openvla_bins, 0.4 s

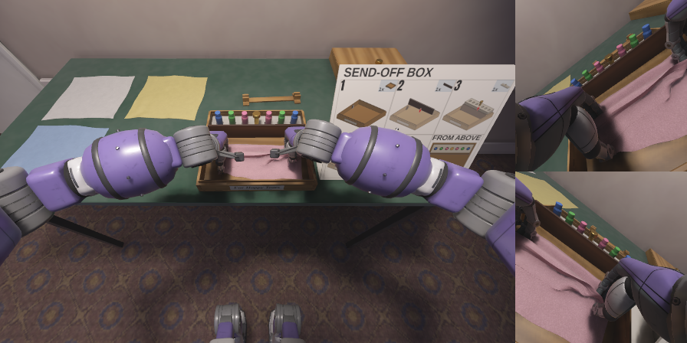R 97 -48 601, 0 50 86, -4 -86 50, 14, tips 15 32 124, 21 60 125, 4 63 125, -12 60 121. L -105 -37 605, 0 51 86, 1 86 -51, 59, tips 15 -9 124, 21 -82 125, 4 -83 125, -12 -77 122. Base. Head 0 58. Camera 1296, 0 -53 -85

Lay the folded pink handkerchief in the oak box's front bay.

129 124 130 131 127 125 43 128 126 128 128 130 128 128 128 129 128 130 128 128 128 128 128 128 128 150 128 128 128 128 128 128 128 128 128 128 128 128 128 128 128 128 128
